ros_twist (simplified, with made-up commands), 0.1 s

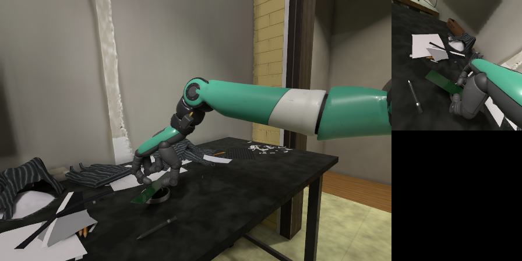R 644 204 799, 0 1 -100, 82 58 1, 15, tips 25 33 133, 26 82 135, 9 56 79. Camera 194 430 1036, 76 -62 -18, -64 -77 -4

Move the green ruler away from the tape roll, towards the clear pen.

twist: {linear: {x: -0.085, y: -0.129, z: 0.008}, angular: {x: -0.08, y: 0.04, z: -0.72}}
gripper: {position: 0.000}
thumb: {thumb_x: 0.000, thumb_y: 0.000, thumb_z: 0.000}
index: {index_x: 0.000, index_y: 0.000, index_z: 0.000}
middle: {middle_x: 0.000, middle_y: 0.000, middle_z: 0.000}
